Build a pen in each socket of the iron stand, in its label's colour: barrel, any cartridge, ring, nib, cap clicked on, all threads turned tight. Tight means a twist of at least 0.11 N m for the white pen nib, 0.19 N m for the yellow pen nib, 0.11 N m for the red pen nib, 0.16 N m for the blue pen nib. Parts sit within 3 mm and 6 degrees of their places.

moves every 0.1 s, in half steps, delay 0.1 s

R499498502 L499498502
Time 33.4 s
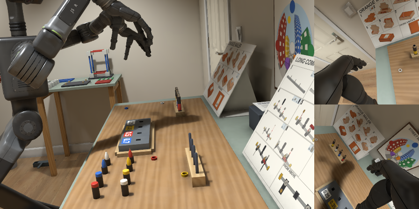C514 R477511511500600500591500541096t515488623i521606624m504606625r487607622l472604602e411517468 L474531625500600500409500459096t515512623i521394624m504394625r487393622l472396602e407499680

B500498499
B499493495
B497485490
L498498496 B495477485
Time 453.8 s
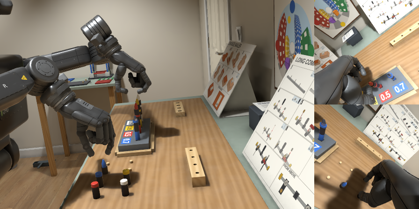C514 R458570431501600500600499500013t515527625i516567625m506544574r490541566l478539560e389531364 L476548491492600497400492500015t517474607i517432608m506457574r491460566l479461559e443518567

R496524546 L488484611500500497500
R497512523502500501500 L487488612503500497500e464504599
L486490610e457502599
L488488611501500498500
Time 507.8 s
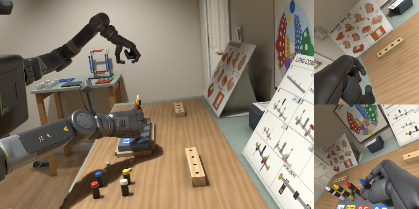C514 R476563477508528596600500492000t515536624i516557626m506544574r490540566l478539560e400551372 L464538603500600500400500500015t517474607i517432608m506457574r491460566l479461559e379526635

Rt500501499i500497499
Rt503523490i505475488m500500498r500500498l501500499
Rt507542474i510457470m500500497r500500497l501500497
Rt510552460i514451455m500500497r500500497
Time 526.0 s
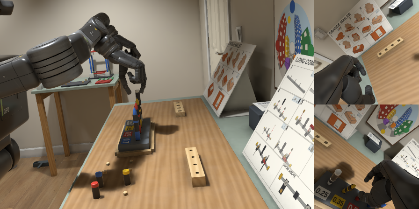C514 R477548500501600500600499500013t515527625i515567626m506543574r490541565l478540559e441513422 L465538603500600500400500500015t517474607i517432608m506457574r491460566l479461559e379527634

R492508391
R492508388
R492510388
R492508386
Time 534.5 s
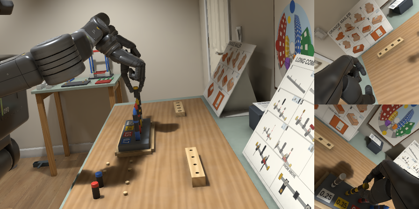C514 R477547507500600500600500500004t515533625i516559626m506544565r490542558l478541552e442512429 L465538603500600500400500500015t517474607i517432608m506457574r491460566l479461559e379526634

R500510497t500509497r499501500
R500510497
R498510499
R497510497
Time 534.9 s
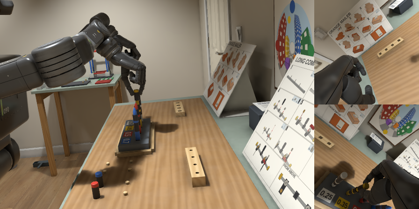C514 R477550507500600500600500500004t515533624i516559626m506544565r490542558l478541552e443513429 L465538603500600500400500500015t517474607i517432608m506457574r491460566l479461559e379526634

R497510497
R497510497
R498510499
R498506499
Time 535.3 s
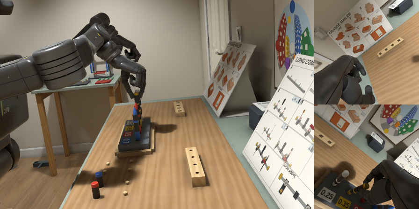C514 R477552507500600500600500500004t515533624i516559626m506544565r489542558l478541552e443514428 L465538603500600500400500500015t517474607i517432608m506457574r491460566l479461559e379526634

hold
hold
Rt500504499i501495499
Rt501500500i500499500
Rt500499500i500501500
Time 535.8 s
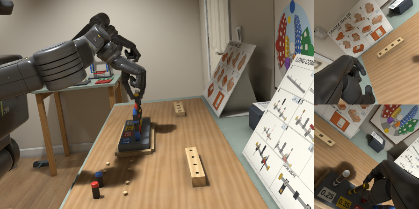C514 R477553507500600500600500500004t515533624i516559626m506544565r489542558l478541552e443515428 L465538603500600500400500500015t517474607i517432608m506457574r491460566l479461559e379526634

Rt500499500i500502500
Rt500498500i500502500
Rt500497500i500503500
Rt500494500i499507499m500499503r500499502l500499502
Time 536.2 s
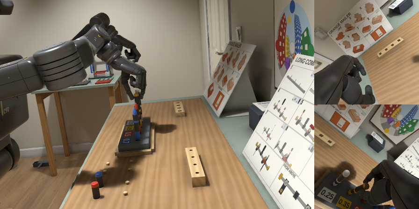C514 R477553507500600500600500500007t515531625i516561626m506544565r489542558l478541552e443515428 L465538603500600500400500500015t517474607i517432608m506457574r491460566l479461559e379526634

R498498496t500497500i499506499m500498504r501498504l500499504
Rm500500507r501498504l500499503
Ri500501500m500500505r500498504l501498503
R498482490m500501504r500499503l501499503
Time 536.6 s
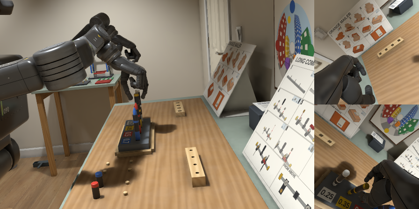C514 R477553507500600500600500500014t515526625i515567625m506543569r490540561l478540555e443515428 L465538603500600500400500500015t517474607i517432608m506457574r491460566l479461559e379526634

R498452478i500499500
R496444451m500500502r500500502
R492466417l500500502e476484427
R492496391m500500501r500501501
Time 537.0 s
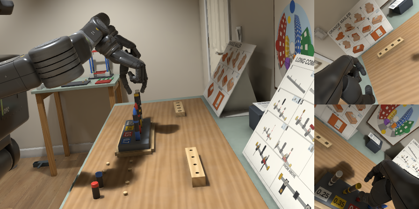C514 R477546503500600500600500500014t515526625i515567626m506543573r490539564l479539558e442512424 L465538603500600500400500500015t517474607i517432608m506457574r491460566l479461559e379526634

R494518383r500501501
R493530384
R490532387
R485532388
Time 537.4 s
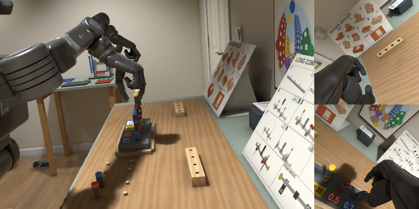C514 R477549480500600500600500500014t515527625i515567625m506543574r490540566l479539560e434516404 L465538603500600500400500500015t517474607i517432608m506457574r491460566l479461559e379526634

R482532388e430524408
R478532390
R474532389
R470532391
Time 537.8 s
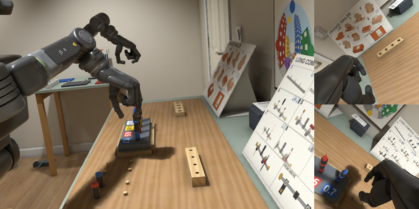C514 R474556458500600500600500500014t515527625i515567625m506543574r490540566l479539560e420522384 L465538603500600500400500500015t517474607i517432608m506457574r491460566l479461559e379527635

R465532393
R463532393
R460532393
R457534397
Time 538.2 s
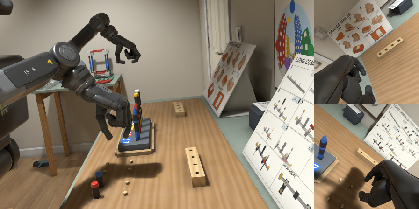C514 R467563436500600500600500500014t515527625i515567625m506543574r490540566l479539560e400527369 L464538603500600500400500500015t517474607i517432608m506457574r491460566l479461559e379527635

R456536398
R462536410
R471536428
R482530455
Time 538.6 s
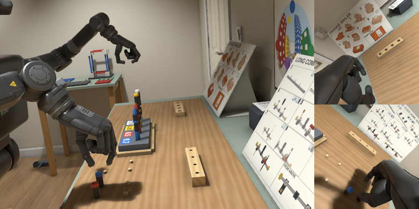C514 R459570415501600500600499500014t515527625i515567625m506543574r490540566l479539560e376529361 L464537603500600500400500500015t517474607i517432608m506457574r491460566l479461559e379527635

hold
R500504497
hold
hold
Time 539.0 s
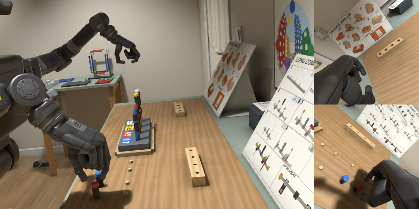C514 R457574409500600500600500500014t515527625i515567625m506543574r490540566l479539560e369529361 L464537603500600500400500500015t517474607i517432608m506457574r491460566l479461559e379527635

hold
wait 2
R503498500
hold
hold
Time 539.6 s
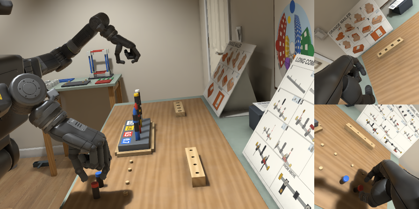C514 R457574409500600500600500500014t515527625i515567625m506543574r490540566l479539560e370529361 L464537603500600500400500500015t517474607i517432608m506457574r491460566l479461559e379527635

hold
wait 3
R499516502
R499530502
R497534500
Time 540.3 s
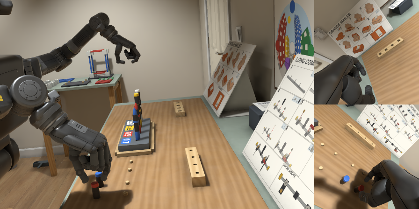C514 R457576409500600500600500500014t515527625i515567625m506543574r490540566l479539560e370529361 L464537603500600500400500500015t517474607i517432608m506457574r491460566l479461559e379527635

R498526499
R498514499
hold
R500500500
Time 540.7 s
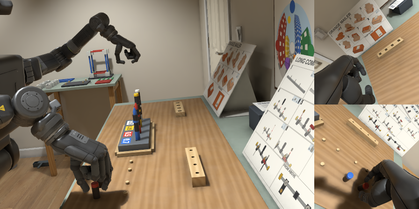C514 R457581409500600500600500500014t515527625i515567625m506543574r490540566l479539560e370530361 L464537603500600500400500500015t517474607i517432608m506457574r491460566l479461559e379527635

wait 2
Rt500506500i500495500
hold
Rt500506500i500494500
Rt500505500i500494500
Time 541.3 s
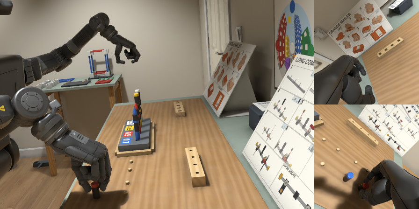C514 R457581409500600500600500500007t515531625i515563626m506543574r490540566l479539560e370530361 L464537603500600500400500500015t517474607i517432608m506457574r491460566l479461559e379527635

Rt500505500i501494500
Rt500503499i500497499
Rt501507497i501493497m500500498r500500498l500501498
Rt501508497m500500497r500500497l501500497
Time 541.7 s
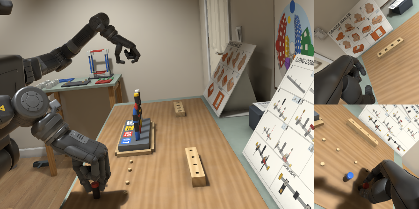C514 R457581409500600500600500500004t515533625i515561626m506543574r490540566l479539560e370530361 L464537603500600500400500500015t517474607i517432608m506457574r491460566l479461559e379527635

R501482506t501509498i501491498m500500497l501501497
R505450517i501492498m500500497r500500497l501501497
R511428540m500500497r500500497
R519428569
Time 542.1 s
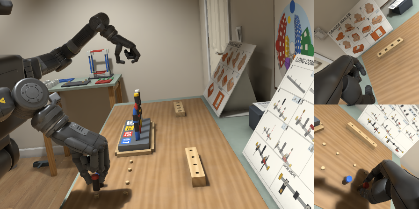C514 R458575411501600500600499500003t515534625i515560626m507544570r490540562l479540556e371530361 L464537602500600500400500500015t517474607i517432608m506457574r491460566l479461559e379527635

R525438594m500500497r500500497l500500498e605488520
R527448604e617480533
R529452605m500500497r500501498l500500498e618478541
R527454607e618474554
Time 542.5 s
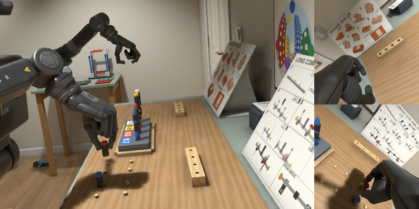C514 R462563430500600500600500500003t515534625i516560626m507544567r490540559l479540553e389528365 L464537603500600500400500500015t517474607i517432608m506457574r491460566l479461559e379527635

R527454607
R527454607m500501499r499501499l500501499
R526454605
R526454608
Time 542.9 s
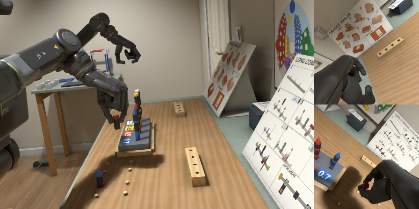C514 R468554452500600500600500500003t515534625i516560626m507544565r490541558l479541552e413522377 L464538603500600500400500500015t517474607i517432608m506457574r491460566l479461559e379527635

R526454605e578458591
R526456605
R526458605
R526464605
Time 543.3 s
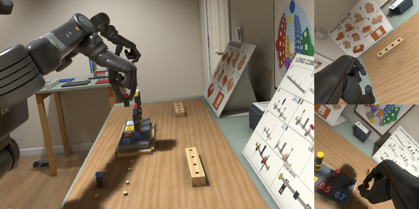C514 R473545475500600500600500500004t515534625i516560626m507545565r490542557l478541552e429514396 L465538603500600500400500500015t517474607i517432608m506457574r491460566l479461559e379526635

R523486590
R514516562
R508530532
R502518510
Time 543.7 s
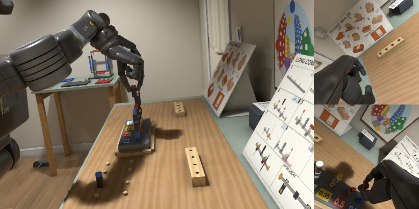C514 R477544492500600499600500500004t515534625i516560626m507545565r490542557l478541552e438511414 L465538603500600500400500500015t517474607i517432608m506457574r491460566l479461559e379526635

hold
hold
hold
hold
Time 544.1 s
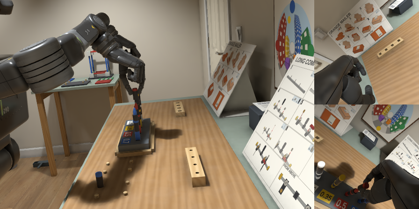C514 R478546492500600500600500500004t515534625i516560626m507545565r490542557l478541552e439513415 L465538603500600500400500500015t517474607i517432608m506457574r491460566l479461559e379526634

hold
R495498496
hold
hold
hold
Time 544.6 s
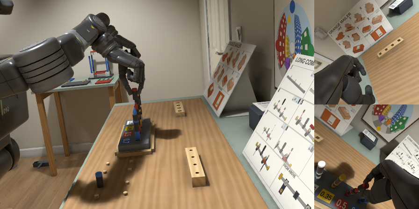C514 R477546492500600500600500500004t515534625i516560626m507545565r490542557l478541552e439513415 L465538603500600500400500500015t517474607i517432608m506457574r491460566l479461559e379526635

hold
R498498496
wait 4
R497498495
R498502493
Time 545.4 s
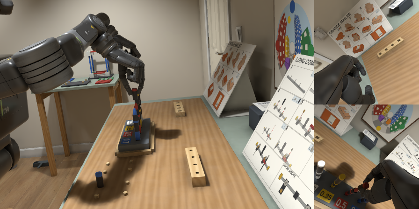C514 R477546492500600500600500500004t515534625i516560626m507545565r490542557l478541552e439513414 L465538603500600500400500500015t517474607i517432608m506457574r491460566l479461559e379526635

R497506495
R498510496
R498510499
R498510499
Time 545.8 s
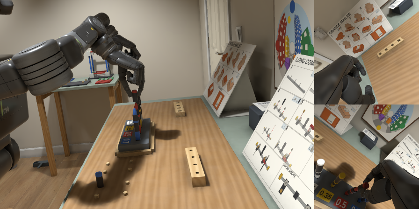C514 R477547491500600500600500500004t515534625i516560626m507545565r490542557l478541552e439514414 L465538603500600500400500500015t517474607i517432608m506457574r491460566l479461559e379526635

R497510497e500500500
R497510497e500500500
R497510497e500500500
R498510499
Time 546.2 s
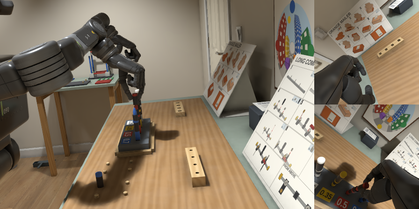C514 R477550491500600500600500500004t515534625i516560626m507545565r490542557l478541552e439514413 L465538603500600500400500500015t517474607i517432608m506457574r491460566l479461559e379527635

R498510499
R498510499
R498510496
R498508496
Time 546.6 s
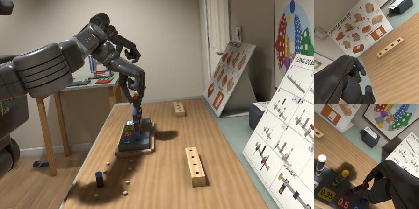C514 R477552491500600500600500500004t515534625i516560626m507545565r490542557l478541552e439515413 L465538603500600500400500500015t517474607i517432608m506457574r491460566l479461559e379527634

hold
hold
hold
Rt500504499i501496499
Rt499500500i500499500
